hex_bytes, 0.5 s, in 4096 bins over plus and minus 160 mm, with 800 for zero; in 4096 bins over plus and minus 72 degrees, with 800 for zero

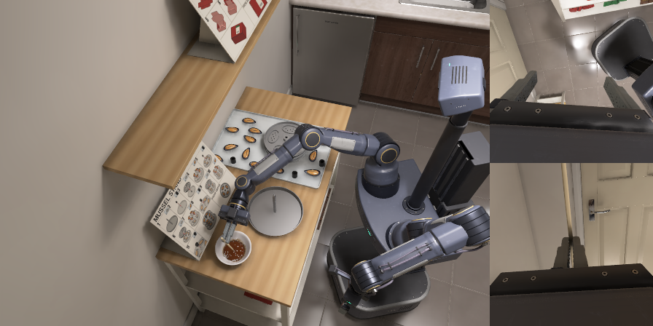R -197 1304 593, -34 21 -92, 94 0 -35, 5. L 227 1322 381, -7 100 5, 57 0 82, 110. Base. Camera 1503, -8 81 58, 100 10 0

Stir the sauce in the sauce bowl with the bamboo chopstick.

8088BB8F7800800800FFF800800800800800800000800800800
